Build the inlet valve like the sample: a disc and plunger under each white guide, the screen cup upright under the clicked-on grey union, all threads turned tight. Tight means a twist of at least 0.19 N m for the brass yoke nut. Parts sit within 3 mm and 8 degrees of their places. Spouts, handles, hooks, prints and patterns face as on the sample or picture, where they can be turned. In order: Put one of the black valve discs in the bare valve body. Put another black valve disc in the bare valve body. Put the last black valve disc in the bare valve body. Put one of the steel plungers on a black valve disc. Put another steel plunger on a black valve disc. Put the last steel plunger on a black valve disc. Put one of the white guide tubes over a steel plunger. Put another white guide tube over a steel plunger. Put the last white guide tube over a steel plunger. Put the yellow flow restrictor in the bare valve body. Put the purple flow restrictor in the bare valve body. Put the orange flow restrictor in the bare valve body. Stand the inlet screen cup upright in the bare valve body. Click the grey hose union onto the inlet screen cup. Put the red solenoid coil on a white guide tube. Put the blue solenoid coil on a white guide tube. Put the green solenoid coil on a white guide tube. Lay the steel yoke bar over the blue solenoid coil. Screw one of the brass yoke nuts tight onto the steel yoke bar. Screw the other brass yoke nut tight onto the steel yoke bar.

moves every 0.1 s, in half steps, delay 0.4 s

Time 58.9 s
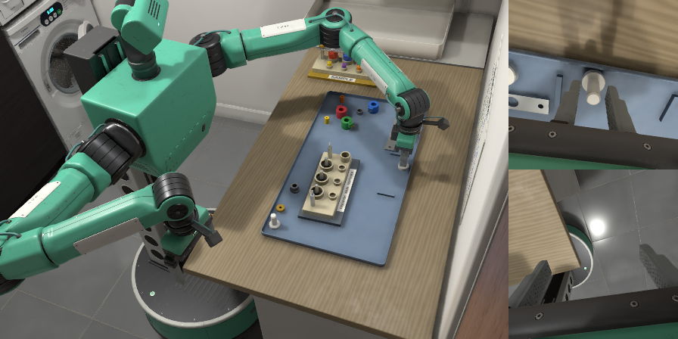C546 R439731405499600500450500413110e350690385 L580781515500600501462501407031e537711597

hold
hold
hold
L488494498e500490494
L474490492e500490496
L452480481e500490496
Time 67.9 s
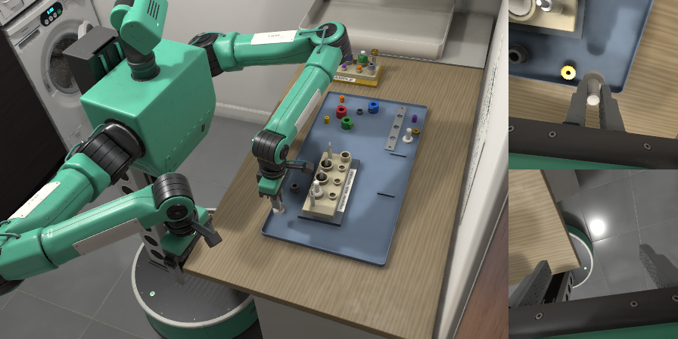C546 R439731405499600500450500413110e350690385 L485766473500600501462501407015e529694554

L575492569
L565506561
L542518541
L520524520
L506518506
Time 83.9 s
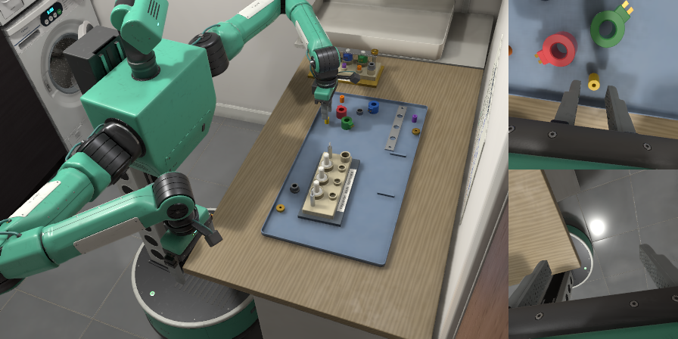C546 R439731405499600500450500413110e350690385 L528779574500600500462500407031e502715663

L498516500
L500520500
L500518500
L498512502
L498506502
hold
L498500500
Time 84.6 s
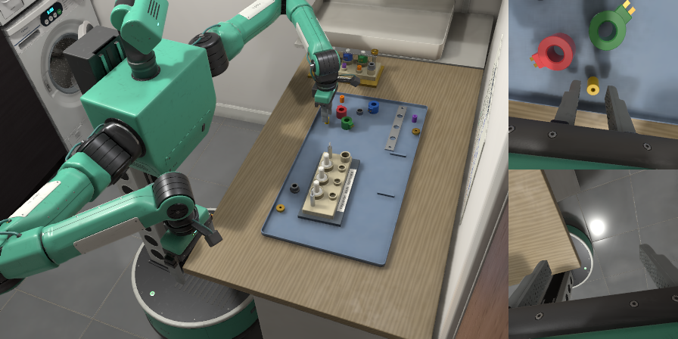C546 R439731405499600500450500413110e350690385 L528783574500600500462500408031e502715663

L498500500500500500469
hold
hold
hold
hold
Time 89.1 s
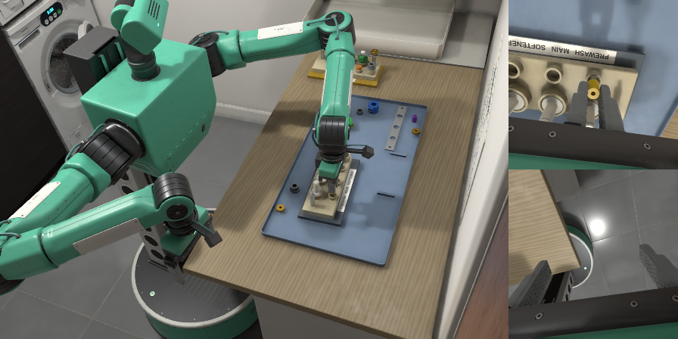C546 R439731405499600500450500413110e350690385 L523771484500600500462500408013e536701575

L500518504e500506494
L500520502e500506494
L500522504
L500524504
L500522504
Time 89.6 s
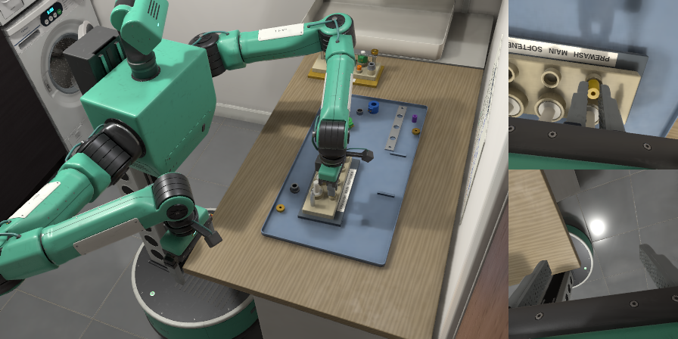C546 R439731405499600500450500413110e350690385 L523774484500600500462500408013e536703575

L500524504
L500524504502500502500
hold
hold
L500510504
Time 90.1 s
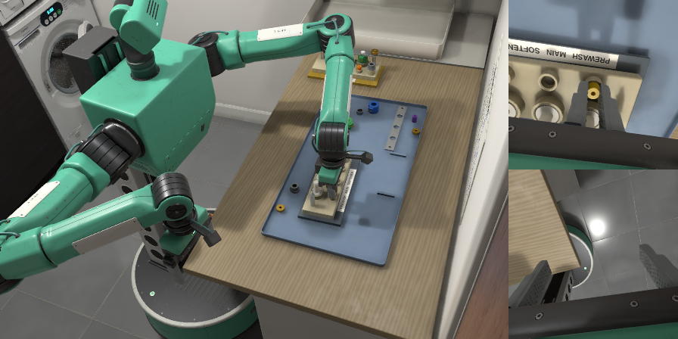C546 R438731405499600500450500413110e350690385 L523776484500600500462500407013e536703575

L500498504
L500494504
hold
hold
hold
L498494504500500500510
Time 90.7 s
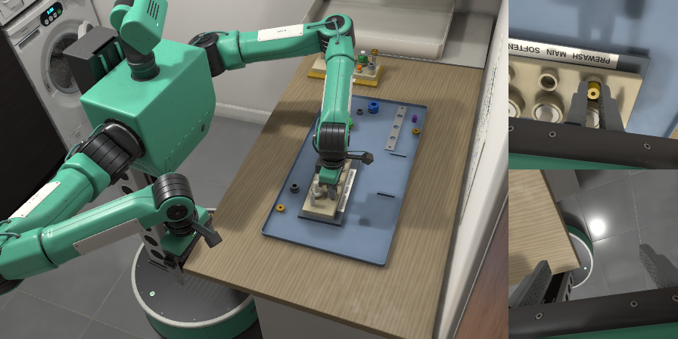C546 R439731405499600500450500413110e350690385 L523776484499600500462500407013e536704575

L498494504500500500509
hold
L500500502
L500498502
L500486502
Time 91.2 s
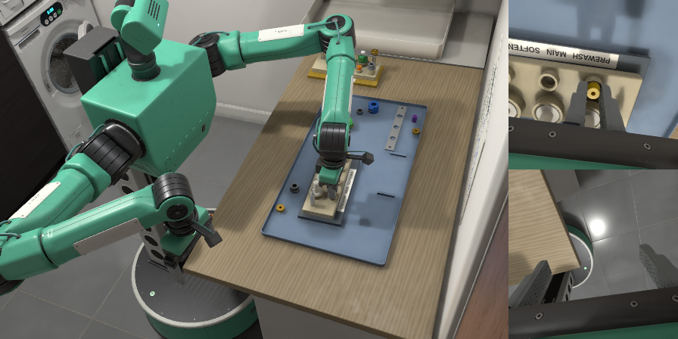C546 R439731405499600500450500414110e350690385 L523776484499600501462500407024e536703575

L502474506
L516470520
L532476538500500500508
L553488561
L567500575e503504574
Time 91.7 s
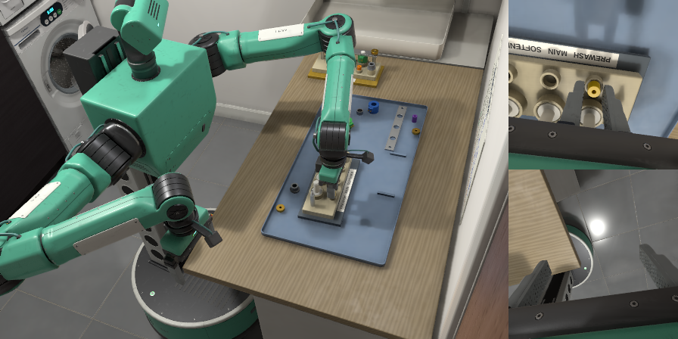C546 R439731405499600500450500413110e350690385 L523775484499600501462500407022e536703575

L573506583e499502578
L573506583500500498500
L573506583
L573506583
L575508583
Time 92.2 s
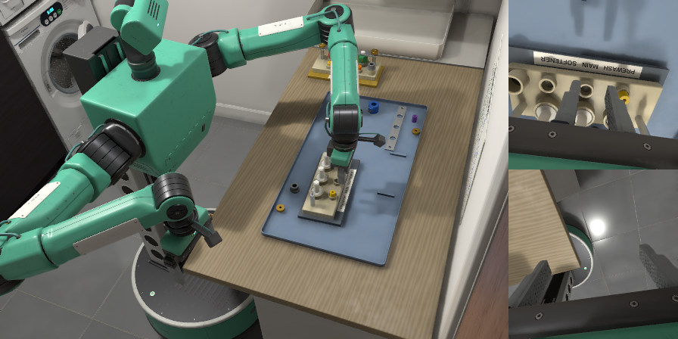C546 R439731405499600500450500413110e350690385 L534770495499600501462500407030e536702588

L575508583
L573506581e487504552
L573506581
L573504581
L575506583
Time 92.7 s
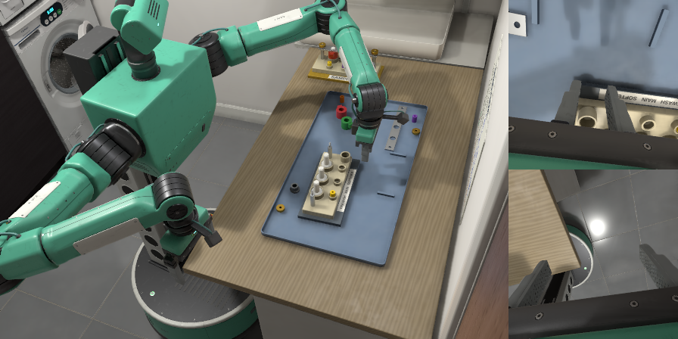C546 R439731405499600500450500413110e350690385 L554772517500600501462500407030e534704608

L575506581498500498500
L573508581
L573506583e494504518
L573506581
L565504571
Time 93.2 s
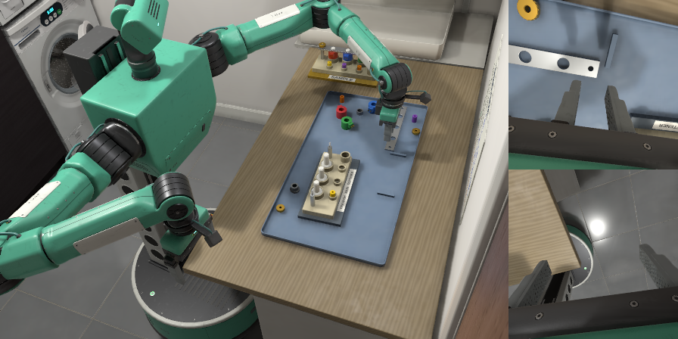C546 R439731405499600500450500413110e350690385 L574774539499600501462500407030e531707621

L553508559
L537506542
L522508526
L508506512
L502504504
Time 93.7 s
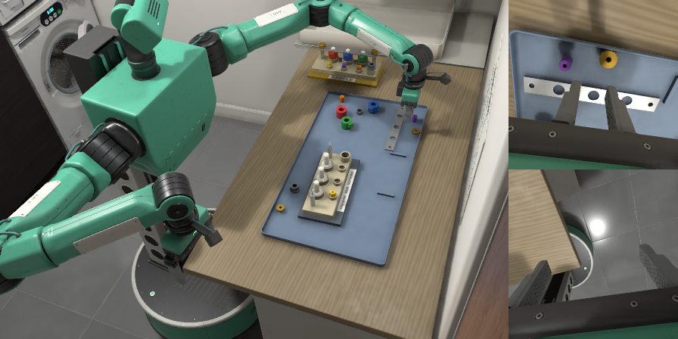C546 R439731405499600500450500413110e350690385 L593777560500600500462500407030e529709627

hold
hold
hold
hold
hold
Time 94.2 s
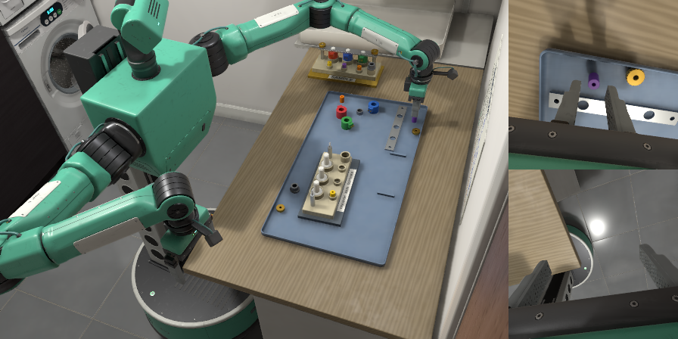C546 R439731405499600500450500413110e350690385 L599779566500600500462500407030e529711627

L498498498
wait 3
L496506502
L496516502
L498522502
L498520502
L498514500
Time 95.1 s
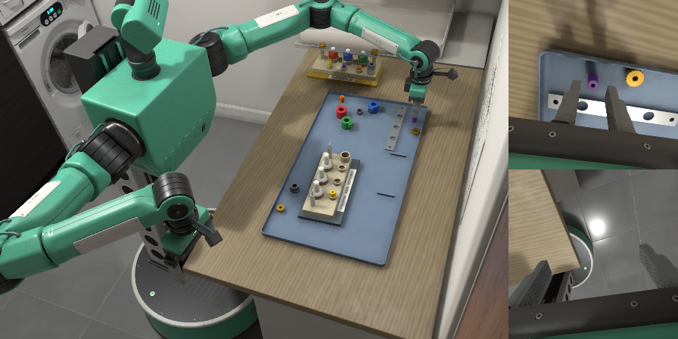C546 R439731405499600500450500413110e350690385 L600779566500600500462500407030e529711626

L498506500
L498502500
hold
L498498500500500500469
hold
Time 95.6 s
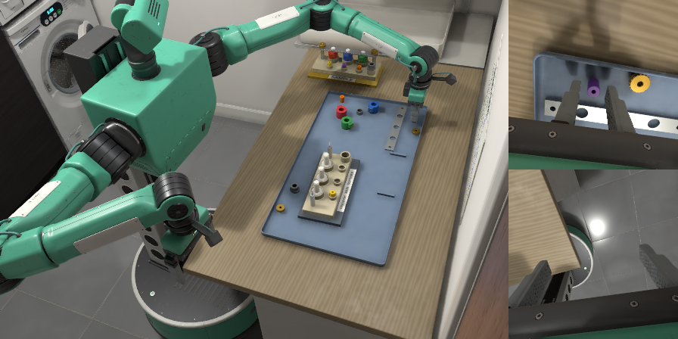C546 R439731405499600500450500413110e350690385 L599784566500600500462500407030e529713626

hold
hold
hold
hold
L494488498
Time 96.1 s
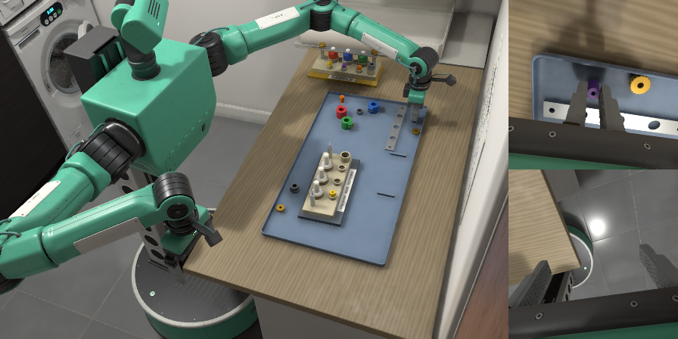C546 R439731405499600500450500413110e350690385 L599785566500600500462500407014e529713626

L486478490
L466472470
L447474451e502482494
L431478437
L425480429
L423482429
L421482429
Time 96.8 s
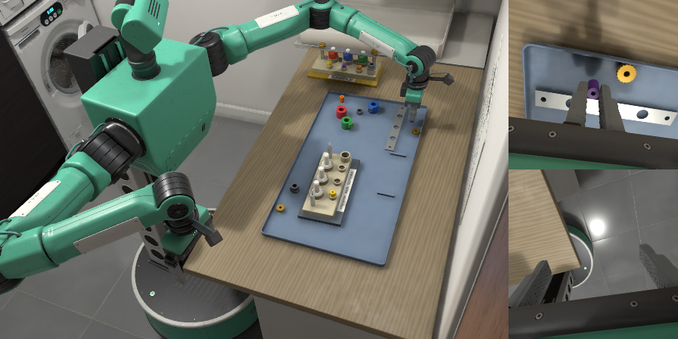C546 R439731405499600500450499413110e350690385 L595780561500600500462500407014e529711627

L421484427
L423484427e512486464
L423482427e512482460
L423482429
L423482427
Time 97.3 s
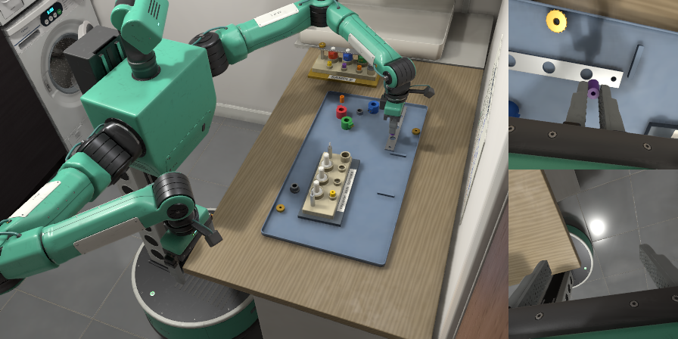C546 R439731405499600500450500413110e350690385 L575776542501600500462500407014e529708624

L423482427
L423482429
L423484429e511480434
L423484429e509478430
L425484431e509488428
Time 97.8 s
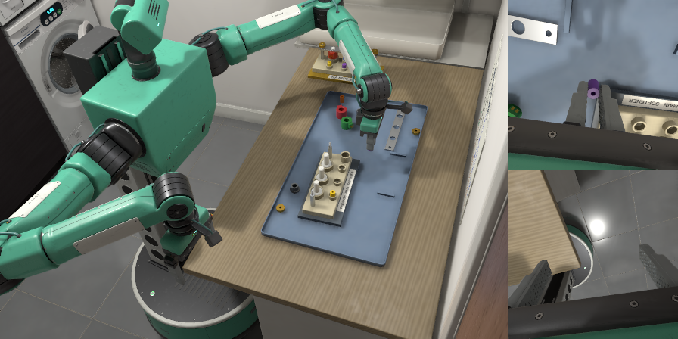C546 R439731405499600500450500413110e350690385 L555771522501600500462500407014e533704614

L433492439e507496432
L447500451500500500500
L464508470
L480512484
L492512496
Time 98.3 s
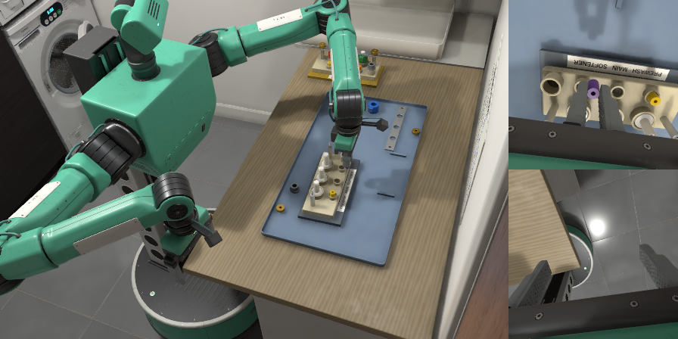C546 R439731405499600500450500413110e350690385 L534768503500600500462500407014e535700598

L498506500
L498502502
hold
hold
hold
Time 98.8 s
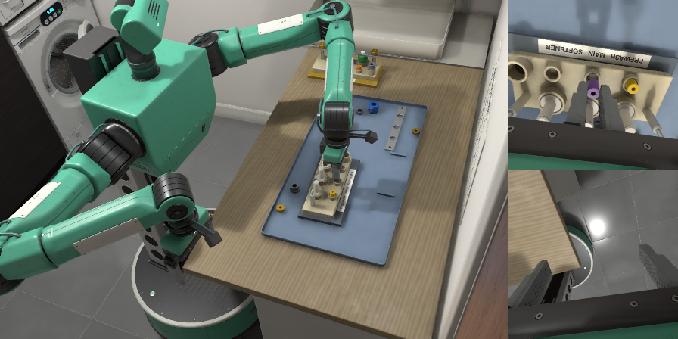C546 R439731405499600500450500413110e350690385 L528770496500600500462500407014e536700589

hold
L500498504
L502500506
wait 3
L498504502500500502500
L498512502
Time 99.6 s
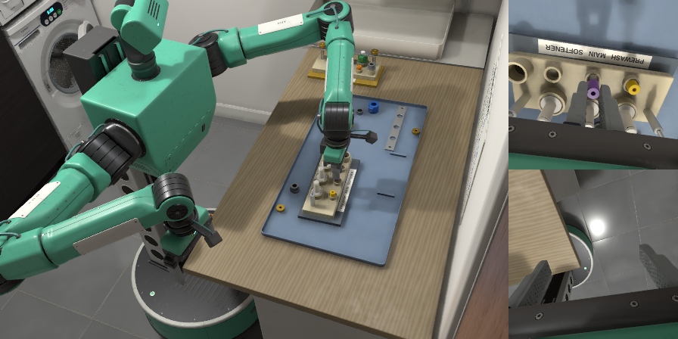C546 R439731405499600500450500413110e350690385 L528771497500600500462500407014e536701589

L500516502
L500518502
L500516502
L500518502
L498522502
L498526504
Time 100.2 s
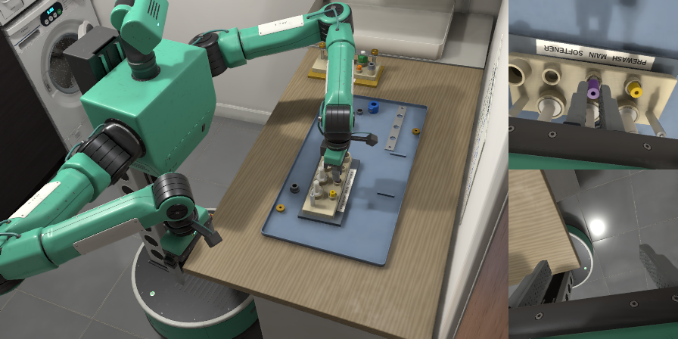C546 R439731405499600500450500413110e350690385 L528773497499600500462500407014e536702589

L498522504
L500524504
hold
hold
L498510504
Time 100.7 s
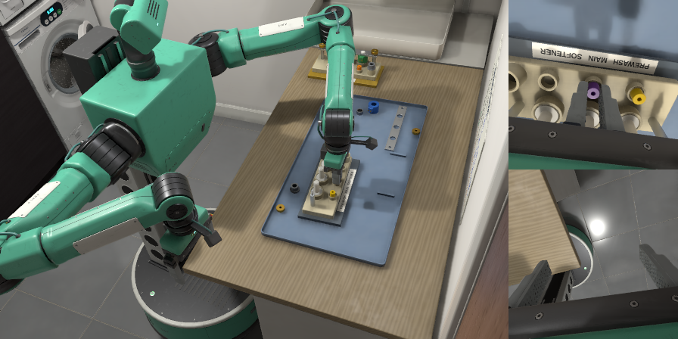C546 R439731405499600500450500413110e350690385 L528776497500600500462500407014e537704588

L498496504
L498494504
hold
hold
hold
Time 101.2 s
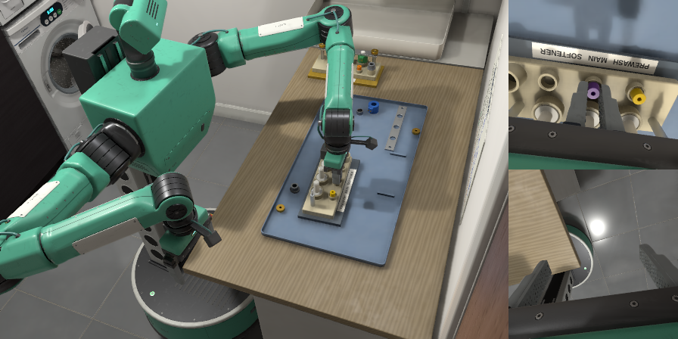C546 R438731405499600500450500413110e350690385 L528776497500600500462500407014e537704588

L498494502500500500510
L498494502500500500508
hold
hold
L500498502
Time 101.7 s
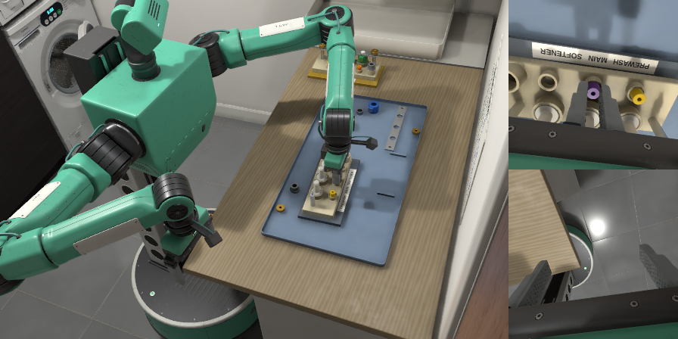C546 R439731405499600500450500414110e350690385 L528776497500600500462500407014e537704589

L500486504
L500470506
L502450518e496474518
L504436532e494468534
L505438552e491472552
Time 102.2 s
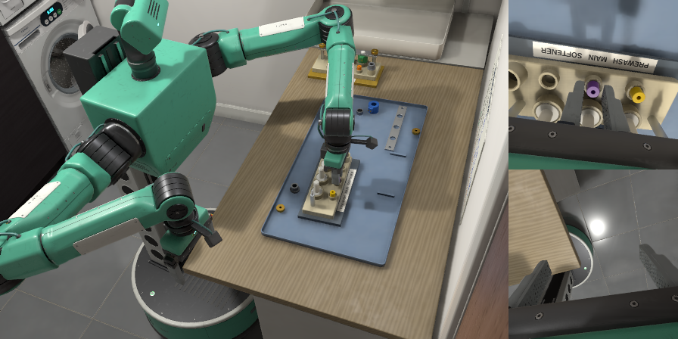C546 R439731405499600500450500413110e350690385 L528775497500600500462500407022e537704588

L509452572500500500504e489484570
L513470590e485494588
L515486602e481506600
L517500608e475512606
L517512610
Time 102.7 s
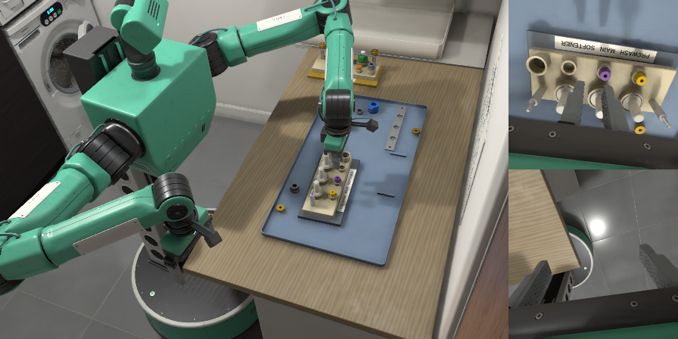C546 R439731405499600500450500413110e350690385 L529763503500600500462500407022e535697596

L517520610
L515524610
L515526608
L515526608
L517524608e441526587
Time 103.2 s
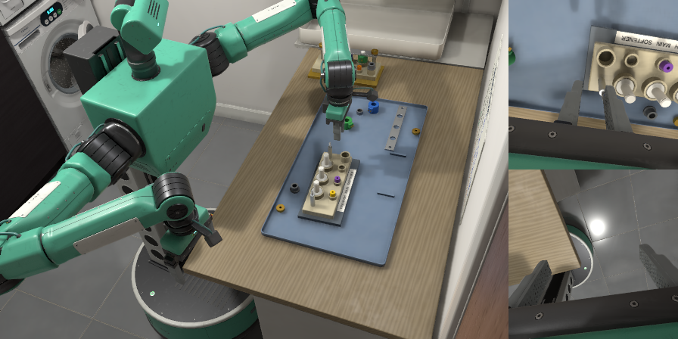C546 R439731405499600500450500413110e350690385 L533760529500600500462500407026e529699623

L517524606e437522581
L515524606
L515526606
L517526606500500498500
L515524604
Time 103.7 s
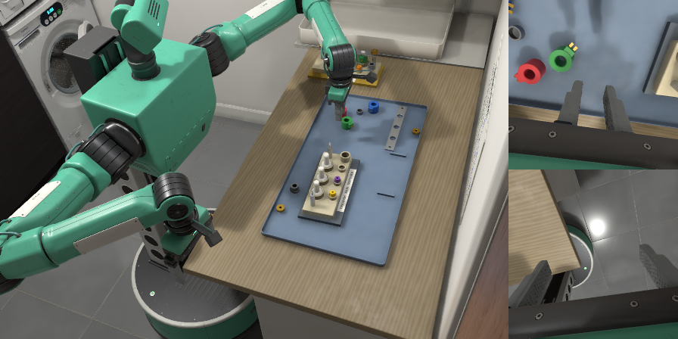C546 R439731405499600500450500413110e350690385 L538767558499600500462500407026e515708649

L513522594
L511520578
L507518556
L504514534
L502508516
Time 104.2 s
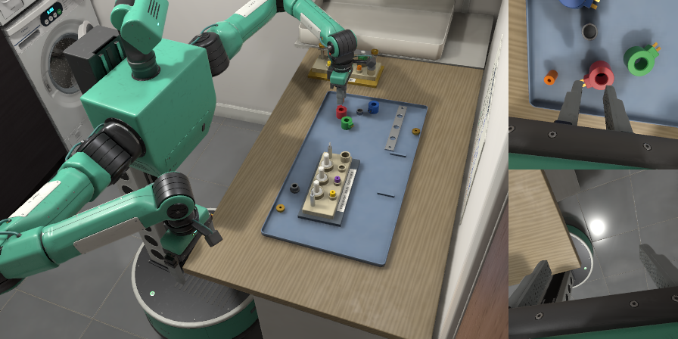C546 R439731405499600500450500413110e350690385 L542774587500600500462500407026e495716668

L500504506
hold
L498500500
hold
hold
